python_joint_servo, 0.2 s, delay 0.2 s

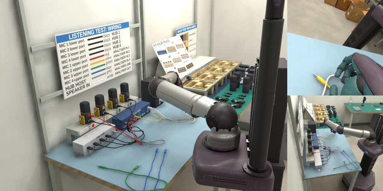R joints 36 84 -74 55 44 100 136, 231 -515 35, -11 -14 -98, -75 67 -1, 8, tips 17 30 107, 18 63 108, 6 44 74, -10 40 66, -21 40 59. Torso joints 625. Base. Camera 62 1009 729, 26 -90 -35, -96 -27 -4
arm.servo_j([0.629, 1.472, -1.298, 0.959, 0.760, 1.737, 2.375])
arm.gripper.move(0.008)
arm.move_thumb(0.017, 0.030, 0.107)
arm.move_index(0.018, 0.063, 0.108)
arm.move_middle(0.006, 0.044, 0.074)
arm.move_ring(-0.010, 0.040, 0.066)
arm.move_little(-0.021, 0.040, 0.059)
torso.move(0.625)
base.move(0.000, 0.000, 0.000)

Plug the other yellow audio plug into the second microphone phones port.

arm.servo_j([0.702, 1.528, -1.269, 0.890, 0.775, 1.720, 2.406])
arm.move_index(0.017, 0.063, 0.108)
